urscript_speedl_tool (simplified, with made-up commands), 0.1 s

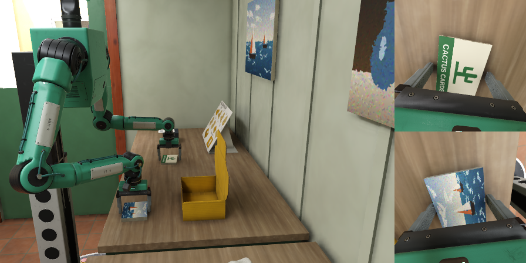R -261 650 1134, -1 100 1, -99 -1 -12, 106. L -169 652 1728, 0 100 0, 100 0 0, 110. Base. Camera 668, 0 27 96, 100 1 0

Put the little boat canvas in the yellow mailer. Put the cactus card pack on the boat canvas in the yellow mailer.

right: speedl(in_tool([0.000, 0.000, 0.000, 0.00, 0.00, 0.00]), a=5)
right: rq_move(36)
left: speedl(in_tool([0.000, 0.000, 0.000, 0.00, 0.00, 0.00]), a=5)
left: rq_move(54)
set_base([0.000, 0.000, 0.00])
